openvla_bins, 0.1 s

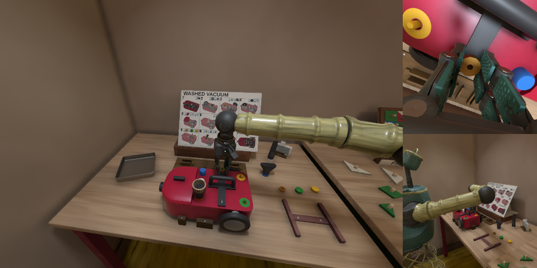R 94 153 644, 0 85 52, -100 3 -5, 24. Base. Camera 624, 0 -85 -52

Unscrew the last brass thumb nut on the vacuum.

128 128 128 128 102 112 34 128 128 128
